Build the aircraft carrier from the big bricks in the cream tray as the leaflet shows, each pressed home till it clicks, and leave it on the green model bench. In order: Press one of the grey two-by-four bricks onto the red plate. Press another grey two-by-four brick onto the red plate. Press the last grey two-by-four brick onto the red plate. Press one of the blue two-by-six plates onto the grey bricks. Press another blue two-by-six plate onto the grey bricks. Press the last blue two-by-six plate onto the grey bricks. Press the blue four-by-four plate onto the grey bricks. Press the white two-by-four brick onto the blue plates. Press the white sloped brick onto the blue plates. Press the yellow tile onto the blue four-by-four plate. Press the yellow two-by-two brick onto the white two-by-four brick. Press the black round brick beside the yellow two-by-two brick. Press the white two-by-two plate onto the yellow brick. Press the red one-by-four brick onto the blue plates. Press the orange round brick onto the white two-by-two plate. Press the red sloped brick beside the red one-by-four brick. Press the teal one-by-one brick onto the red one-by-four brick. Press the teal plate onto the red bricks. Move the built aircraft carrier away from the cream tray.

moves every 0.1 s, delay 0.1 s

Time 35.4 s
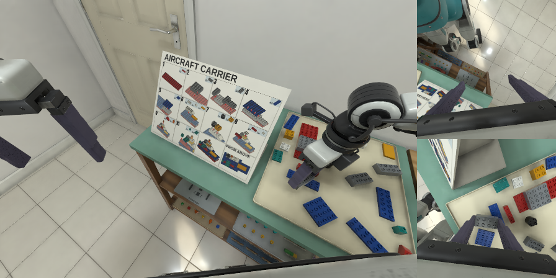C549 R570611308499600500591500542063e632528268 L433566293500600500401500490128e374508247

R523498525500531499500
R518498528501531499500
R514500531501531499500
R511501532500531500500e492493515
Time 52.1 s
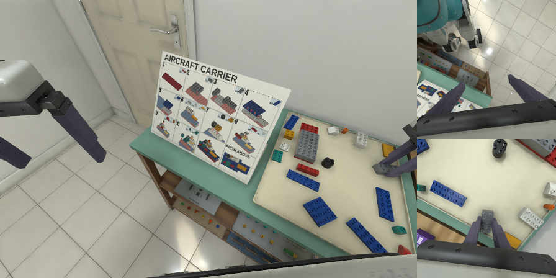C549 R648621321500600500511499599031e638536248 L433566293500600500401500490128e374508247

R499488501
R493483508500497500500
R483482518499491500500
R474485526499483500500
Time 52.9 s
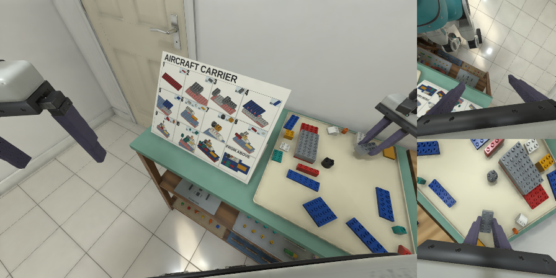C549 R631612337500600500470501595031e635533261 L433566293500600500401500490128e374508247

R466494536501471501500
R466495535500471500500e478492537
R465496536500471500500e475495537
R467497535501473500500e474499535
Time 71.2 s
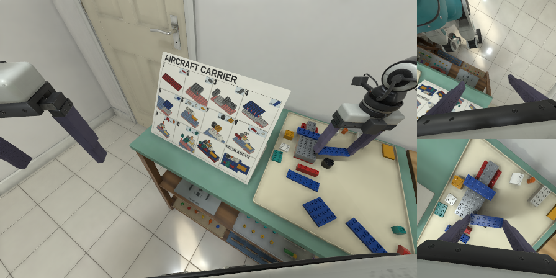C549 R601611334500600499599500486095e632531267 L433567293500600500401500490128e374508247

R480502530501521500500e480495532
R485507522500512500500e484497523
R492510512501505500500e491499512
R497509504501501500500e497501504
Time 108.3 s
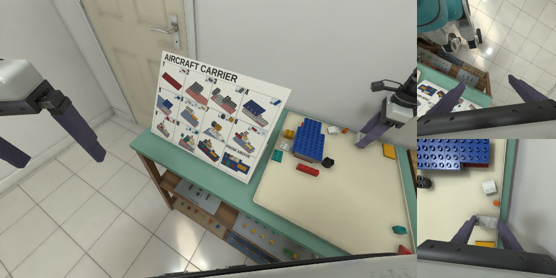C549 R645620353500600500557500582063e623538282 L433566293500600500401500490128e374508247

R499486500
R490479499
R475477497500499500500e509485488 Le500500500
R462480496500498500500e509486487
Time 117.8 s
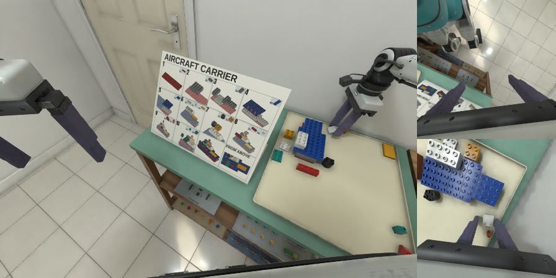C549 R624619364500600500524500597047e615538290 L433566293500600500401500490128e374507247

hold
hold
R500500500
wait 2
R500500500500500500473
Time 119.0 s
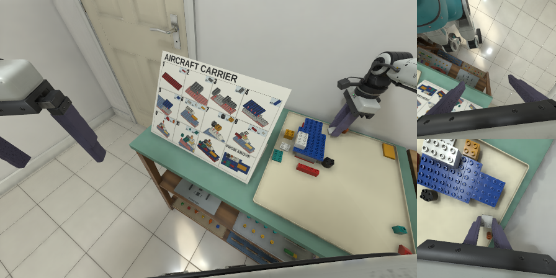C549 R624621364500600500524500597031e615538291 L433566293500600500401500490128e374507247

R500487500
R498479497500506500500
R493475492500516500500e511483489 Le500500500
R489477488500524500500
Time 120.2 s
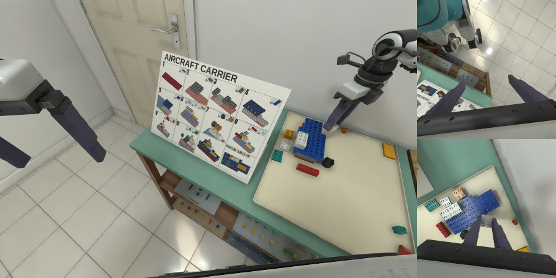C549 R608606355501600500593499536031e623529282 L433566293500600500401500490128e374507247

R476497502500532500500e494494506
R476498502500532500500
R476499502500532500500
R477504503500529500500
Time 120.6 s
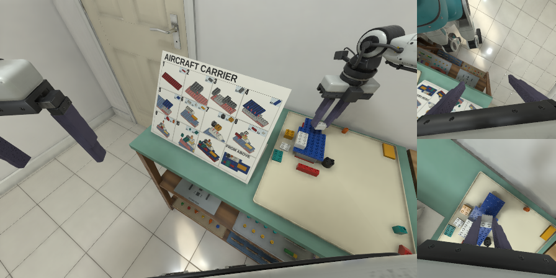C549 R597604356500600500599500488031e620527285 L433566293500600500401500490128e374507247

R478510503500523501500
R483513502500515501500
R492514501
R498511500
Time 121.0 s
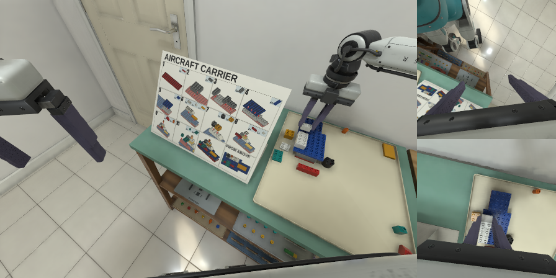C549 R588608357500600500589500454031e617528289 L433566293500600500401500490128e374507247

R500505500
hold
hold
R501500500500501500500
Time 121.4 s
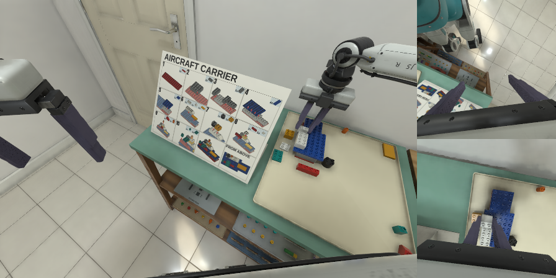C549 R587611357500600500589500454031e617529289 L433566293500600500401500490128e374507247

hold
R500500500
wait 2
R501501498
R502502496
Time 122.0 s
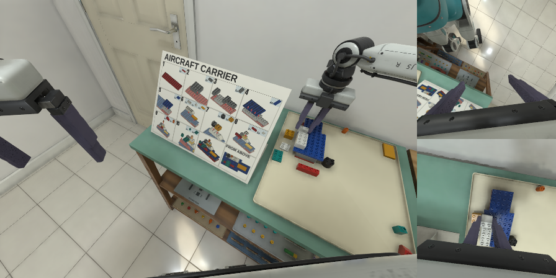C549 R587611357500600500588500453031e617529289 L433566293500600500401500490128e374507247

R502503497
R501504499
R500507499
R500510500
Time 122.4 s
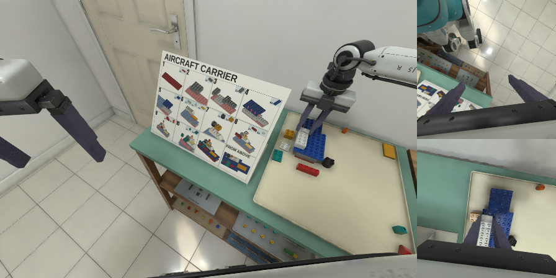C549 R588612356500600500588500453031e617530288 L433566293500600500401500490128e374507247

R500512500
R500515500
hold
R501511500500500500500
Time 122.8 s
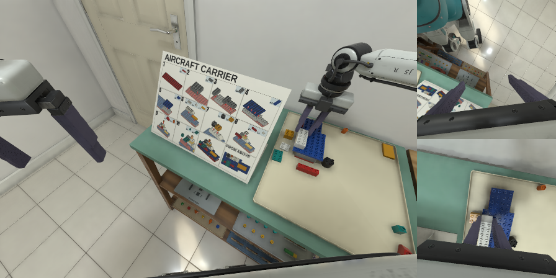C549 R588613356500600500588500453031e617531289 L433566293500600501401500490128e374508247

R501507500
R501502500
R500501500
hold
R500501500
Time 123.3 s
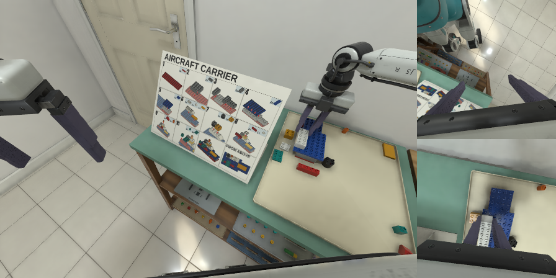C549 R588613356500600500588500453031e617530288 L433566293500600500401500490128e374507247

hold
hold
R500501500500500500510
R500501500500500500509
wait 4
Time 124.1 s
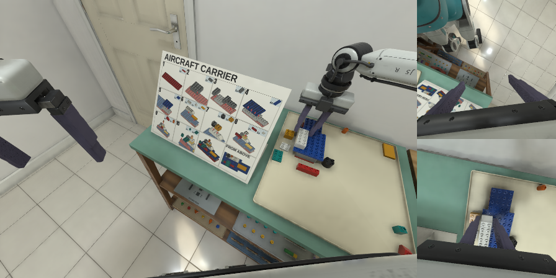C549 R588613356500600500589500454041e617530288 L433566293500600500401500490128e374507247

R500495500
R500487500
R508481499500498500500
R521479496499494500500
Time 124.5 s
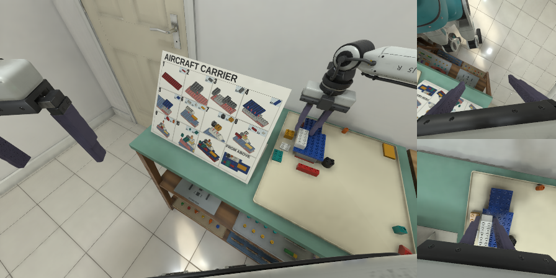C549 R588611356500600500589500453040e618530288 L433566293500600500401500490128e374507247

R533483493500486500500e513493484
R542492491500477500500
R546500490500471500500
R547504490499469500500
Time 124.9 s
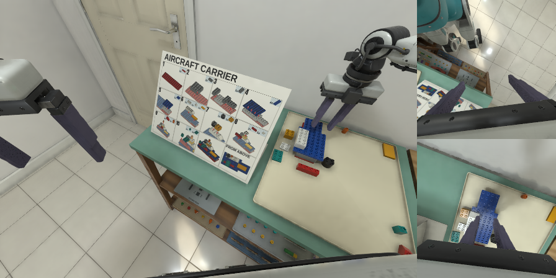C549 R601604353500600500596500473040e623528282 L433566293500600500401500490128e374508247

R547505490499469500500
R547505490500469500500
R547505490500469499500
R547505491500469499500
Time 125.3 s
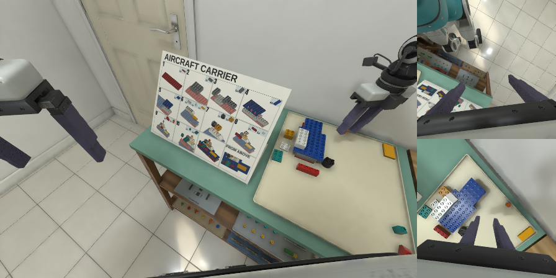C549 R622606349499600500598501520040e628530275 L433566293500600500401500490128e374508247

R547505491500469500500
R547505490500469500500
R546505491501470499500
R544506491501471499500
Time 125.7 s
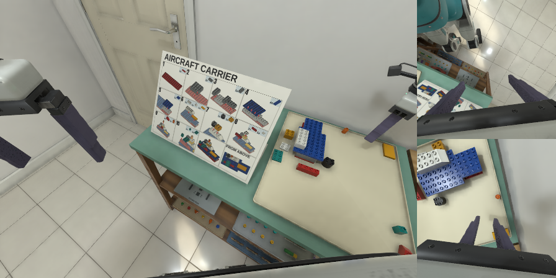C549 R643608345499600500578501562040e630532272 L433566293500600500401500490128e374508247

R539507492500476499500
R533507494500484499500
R523508496500491500500
R513510497
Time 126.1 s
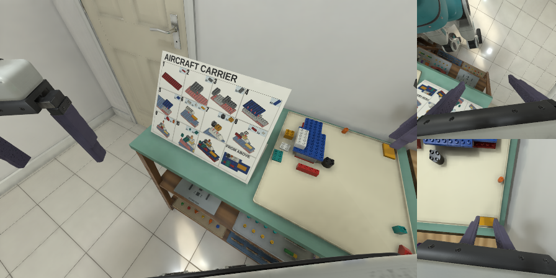C549 R661611342500600500552500585040e629534274 L433566293500600500401500490128e374507247

R506508499
R502504500500500499500
hold
hold
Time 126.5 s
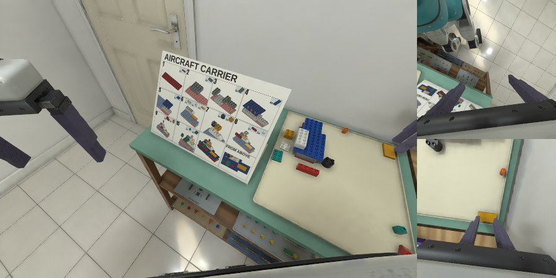C549 R664614341500600500549500587040e627536276 L433566293500600500401500490128e374507247

hold
hold
R500500500500500500495
hold
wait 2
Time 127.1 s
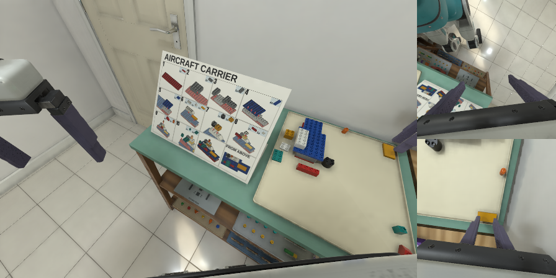C549 R664614341500600500549500587035e627536276 L433566293500600500401500490128e374507247

R499505501
R497513503
R496517503
R498516501
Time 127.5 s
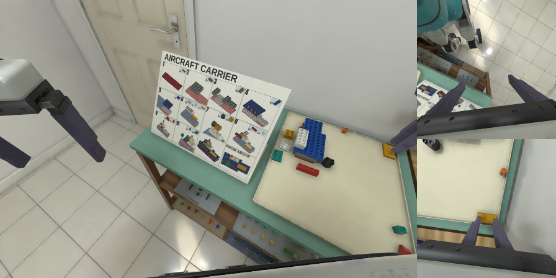C549 R664617341500600500549500587035e627537277 L433566293500600500401500490128e374507247

R500511500
R500505500
R500502500
R499502499
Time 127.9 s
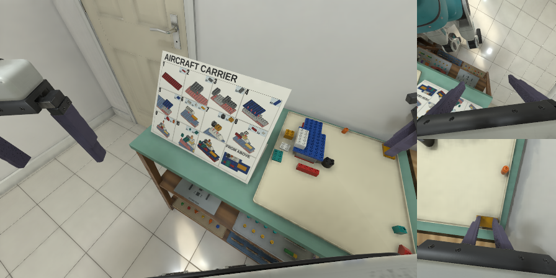C549 R663621342500600500549500587035e626540278 L433566293500600500401500490128e374508247

R498502498
R496502496
R494502494e507493489
R494502493
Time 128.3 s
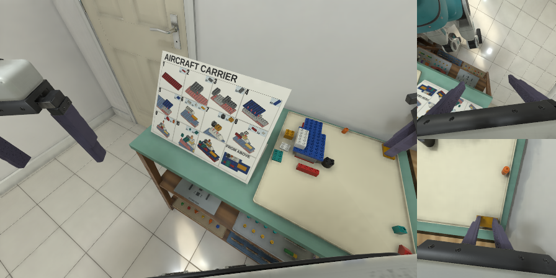C549 R662621341500600500549500587034e627539276 L433566293500600500401500490128e374508247

R494502492
R494502492
R495502493
hold
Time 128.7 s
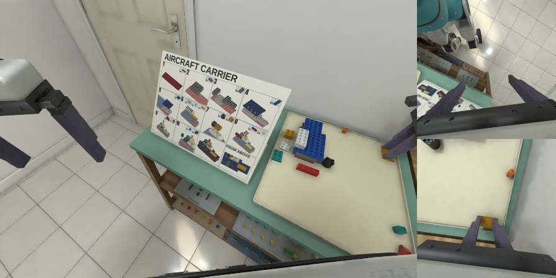C549 R660621338500600501549499587034e630537271 L433566293500600500401500490128e374508247

R499500498
R501497499
R502489500
R501479501
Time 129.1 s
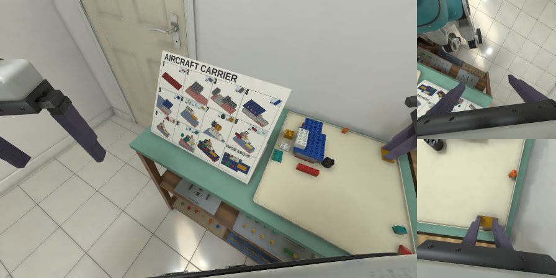C549 R660621337500600500549500587035e631536270 L433566293500600500401500490128e374507247

R500480500
R500490500
hold
hold
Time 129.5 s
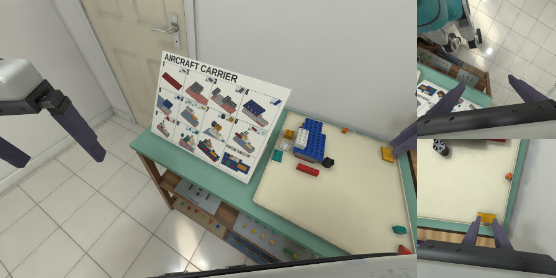C549 R660614338500600500549500587035e631534269 L433566293500600500401500490128e374507247

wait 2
R500500500500500500540
R500500500500500500540
R500500500500500500540
R500500500500500500531
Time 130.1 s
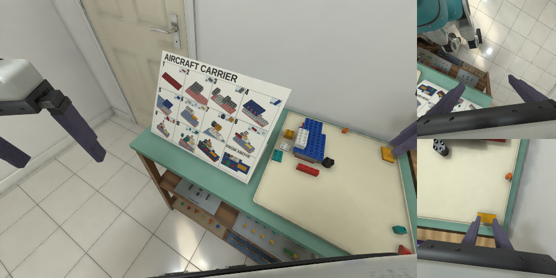C549 R660614338500600500549500587045e631534269 L433566293500600500401500490128e374507247

hold
hold
R500502500
R501506500
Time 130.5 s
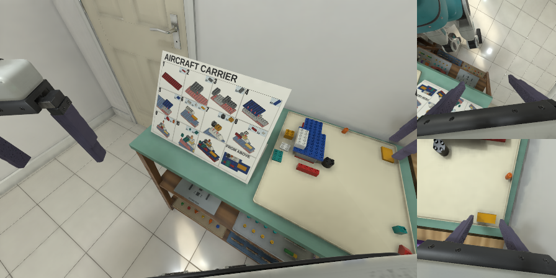C549 R660614338500600500549500587076e631534269 L433566293500600500401500490128e374507247

R502511499500499500500
R501515499
R500515500
R500512501
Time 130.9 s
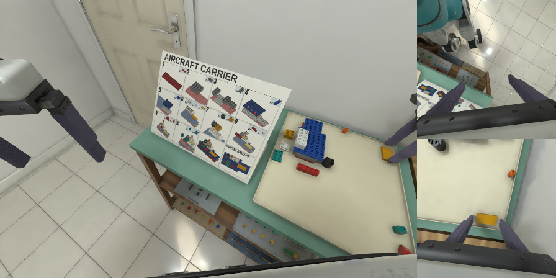C549 R660618337500600500549500587076e631536270 L433566293500600500401500490128e374507247

R500508500
hold
hold
hold
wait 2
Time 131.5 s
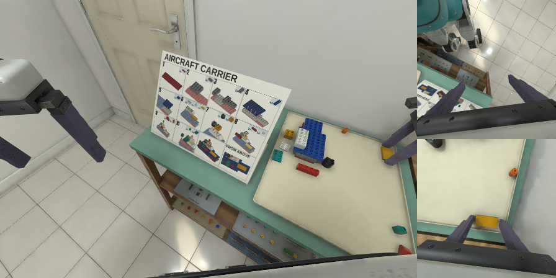C549 R660622338500600500548500587076e630537271 L433566293500600500401500490128e374507247

R500500500500500500476
hold
hold
hold
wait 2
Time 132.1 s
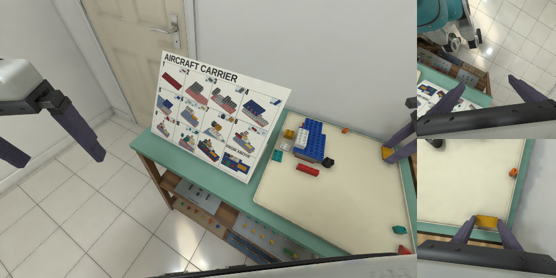C549 R660622338500600500548500587063e630537271 L433566293500600500401500490128e374507247

R500495500
R498487501
R488482505
R473481512
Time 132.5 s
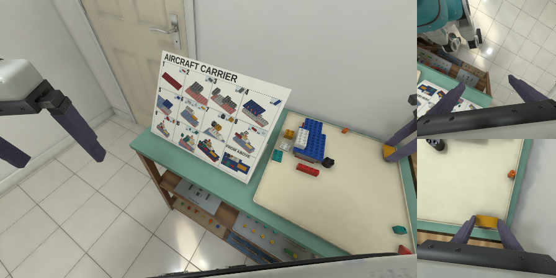C549 R659618338500600500549500587063e631536270 L433566293500600500401500490128e374507247

R462484518
R455488521
R452491522
R452493522500499500500
